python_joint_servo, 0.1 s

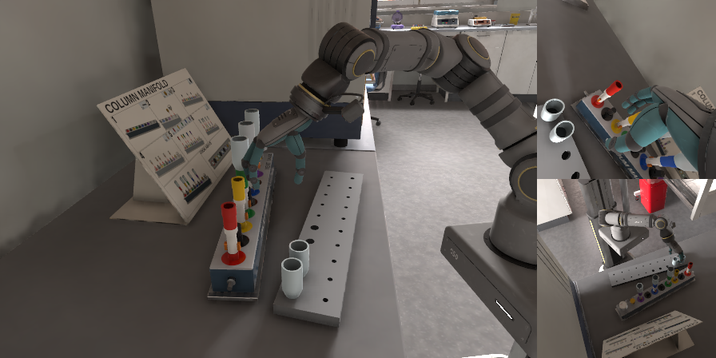R joints -121 -47 -84 89 -70 65 39, 561 22 176, 0 0 -100, 100 -1 0, 55, tips 13 5 104, 20 74 105, 5 73 105. Torso joints 458. Base. Camera 614 532 431, -7 -89 -44, -99 10 -4
arm.servo_j([-2.118, -0.824, -1.461, 1.545, -1.216, 1.143, 0.675])
arm.gripper.move(0.055)
arm.move_thumb(0.013, 0.005, 0.104)
arm.move_index(0.020, 0.074, 0.105)
arm.move_middle(0.005, 0.073, 0.105)
torso.move(0.458)
base.move(0.000, 0.000, 0.000)

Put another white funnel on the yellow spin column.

arm.servo_j([-2.108, -0.777, -1.513, 1.748, -1.277, 1.035, 0.912])
arm.gripper.move(0.056)
arm.move_thumb(0.012, 0.006, 0.104)
